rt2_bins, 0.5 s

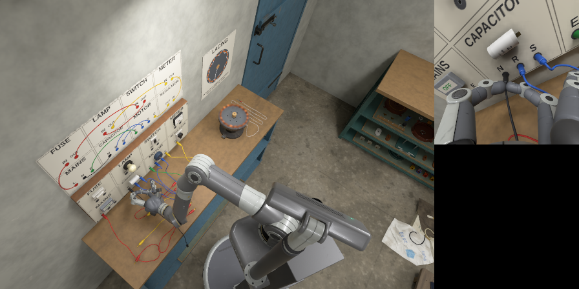R 546 520 940, 80 59 -13, 40 -68 -62, 0, tips 0 -14 159, 30 121 161, 0 9 161, -30 124 157. Base. Camera -119 443 2381, 47 -26 -85, -38 -92 7

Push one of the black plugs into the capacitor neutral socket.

0 140 134 128 128 128 128 255 128 137 122 128 116 137 128 115 118 128 116 136 128 128 128
